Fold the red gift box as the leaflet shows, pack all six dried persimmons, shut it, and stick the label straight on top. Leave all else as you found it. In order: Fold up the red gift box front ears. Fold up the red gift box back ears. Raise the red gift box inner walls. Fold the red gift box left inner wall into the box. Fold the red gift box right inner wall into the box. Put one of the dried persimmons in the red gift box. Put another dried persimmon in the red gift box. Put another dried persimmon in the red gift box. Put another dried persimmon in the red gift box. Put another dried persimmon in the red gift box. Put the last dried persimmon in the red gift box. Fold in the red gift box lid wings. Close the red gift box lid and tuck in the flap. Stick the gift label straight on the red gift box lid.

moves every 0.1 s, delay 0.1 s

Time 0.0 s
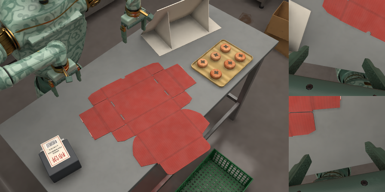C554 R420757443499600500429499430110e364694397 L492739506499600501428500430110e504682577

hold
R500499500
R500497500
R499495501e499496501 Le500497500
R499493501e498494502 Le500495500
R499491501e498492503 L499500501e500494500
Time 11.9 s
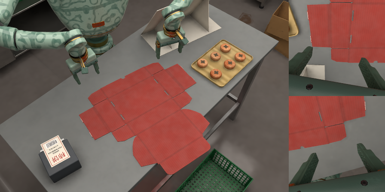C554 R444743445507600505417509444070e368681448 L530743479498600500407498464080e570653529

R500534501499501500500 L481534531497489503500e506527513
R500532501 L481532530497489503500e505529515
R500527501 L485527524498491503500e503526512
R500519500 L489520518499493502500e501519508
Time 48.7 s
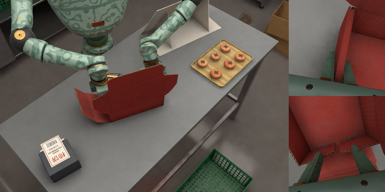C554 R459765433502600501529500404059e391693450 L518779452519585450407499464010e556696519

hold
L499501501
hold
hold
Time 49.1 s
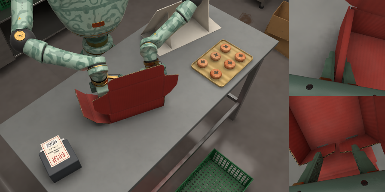C554 R460765432502600501529500404060e391693450 L519778451519585450407499464010e556696519

R495491503504505498500 L499501501497500500500
R491479505508511495500
R486468504511518492500 L500502501498500500500
R481464503514522491460
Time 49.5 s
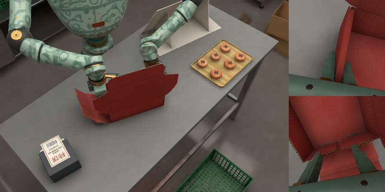C554 R458761433505600506522504402060e387691449 L519778451519584449407499463009e556696520

R473471497515526491460
R466484491515528492460
R461494486515529492480
R459499483515529493500
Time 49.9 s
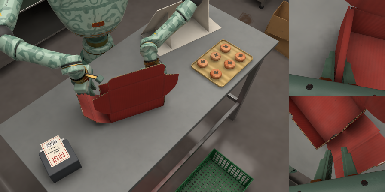C554 R448750432522595520488523403020e370687449 L519778451518584449407498463009e556696520

R458501481515529493500
R459503481514528493515
R462508482513528492500
R469515483513528491500
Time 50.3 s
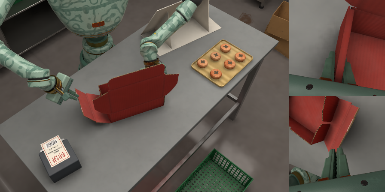C554 R430750424542587525454544423015e353688455 L519778451518584450407499463009e556696520

R482530487512528489500
R496543492511526487510
R514538501508518486500
R529523508505510488500
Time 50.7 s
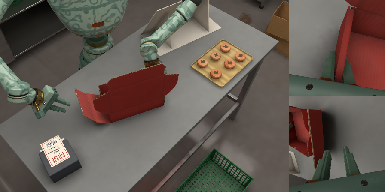C554 R422761419564575519438564455025e346695462 L519778451519584450407499464009e556696520

R534508511503504493500e512512501
R532497512501501498505e509502496
R529487511499500502500e503493494 L499502500
R527482511497501505505
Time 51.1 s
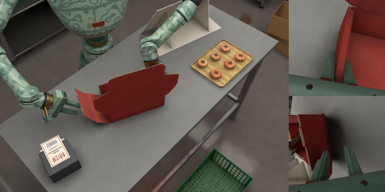C554 R434767422573566517442573464030e351701463 L519778451518584450407499463009e556696520

R526483510496502508500
R525487510496502510510
R524491510496501511500
R522495509496501511510
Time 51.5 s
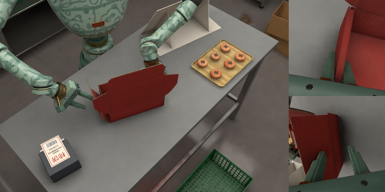C554 R445760426566574512434565463045e353696459 L518778451518584449407498464009e556696520

R519499507494502511500
R514501505491503511509
R513504504488504512500
R514508503486504512500
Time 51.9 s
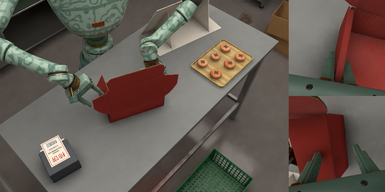C554 R453760429553585503423550459064e359692454 L518778451518584449407499464010e556696520

R515511503485504511500
R514512503484505511500
R511516501483506510500
R508520499483507510494
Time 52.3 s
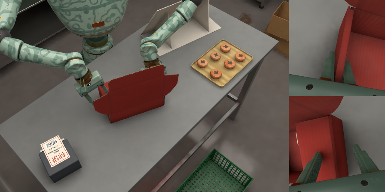C554 R458763430538590481414527456064e369693451 L519778451519584450407499464010e556696520

R505523497484507510500
R504524497485507508492
R502522497488505506500
R499519497492504504494
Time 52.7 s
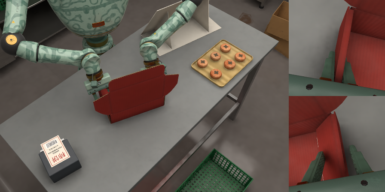C554 R462771429524587457408506461050e380700453 L519778452519584450407499463010e556696520

R497512497496502502500
R496504498498501501482
R495499499
R495497497500500501473
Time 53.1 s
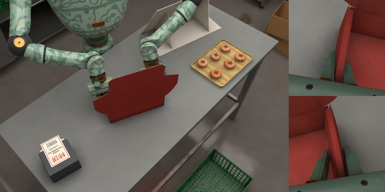C554 R462776429520584450407501463027e383704456 L518778451518584450407499464009e556696519

hold
R497500498
hold
hold
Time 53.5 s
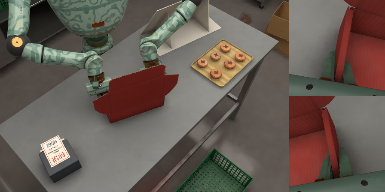C554 R460775428520584450407500463009e381704455 L518778451519584449407499463010e556696520

R500500501500501500497
R500502501e502498499
R501504500
R501506500500500500507
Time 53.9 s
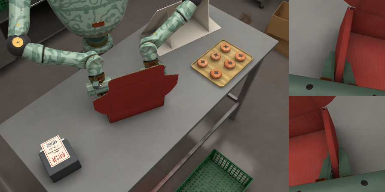C554 R460776428520584449407500463009e382703455 L518778451519584449407499464009e556696520

R500507500
R500509500501501500507
R500511500
R500511500
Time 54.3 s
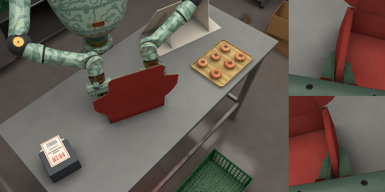C554 R460777428520584450407500463010e382703455 L518778451519584450407499463009e556696519

R500511500
R500510501
R500510500499501500507
R500511500
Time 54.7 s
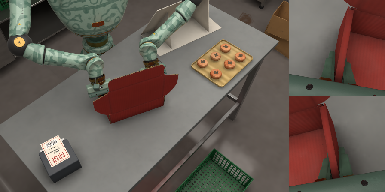C554 R460778428519585450407500463010e383704456 L518778451519584450407499463010e556696519

R500512500499500499500
R500513500
R500514500
R501501499500500500500 L501501499500500500500
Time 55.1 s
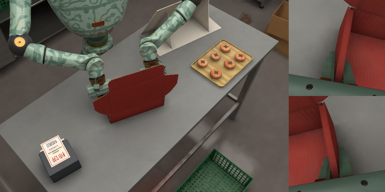C554 R460779428519585451407500463010e383704456 L518778451519584450407499463010e556696519

R500500499499500499500
hold
hold
hold
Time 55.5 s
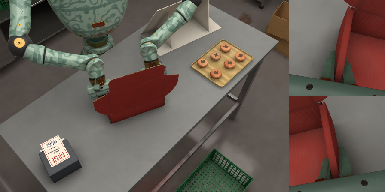C554 R460779428520585452407500463010e383704456 L519778451519584450407499463009e556696519

R500501500
R500501500498501500490 L499501500500500500490
hold
R499501501498501499500
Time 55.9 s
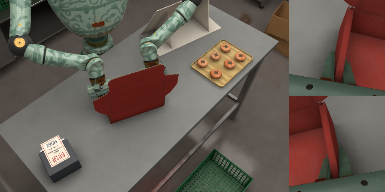C554 R460779428519585451407500463010e383704456 L519778451519584450407500463009e556696519

R497501504 L497501503
R494501509498502499500 L494501507500501501500
R491501515498502499500 L491501511500501501500
R488501519498503499500 L489500514500502501500
